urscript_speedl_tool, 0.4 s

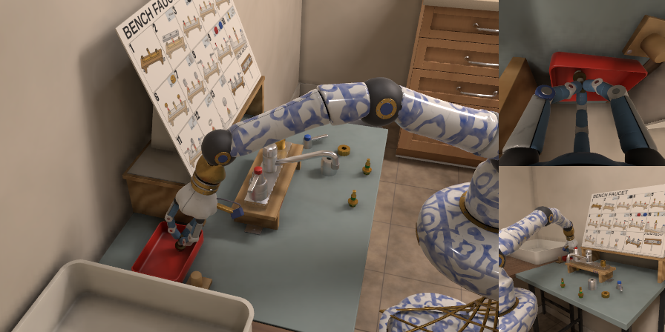R -167 819 806, -38 92 -5, -55 -27 -79, 4, tips 0 -8 145, 9 5 146, -9 5 146. Base. Camera 871, -1 61 79, 100 2 0

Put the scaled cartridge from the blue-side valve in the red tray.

speedl(in_tool([0.000, 0.000, 0.000, 0.00, 0.00, -0.01]), a=5)
rq_move(246)
set_thumb([0.000, -0.020, 0.009])
set_index([0.041, 0.014, 0.021])
set_middle([-0.040, 0.012, 0.020])
set_base([0.000, 0.000, 0.000])
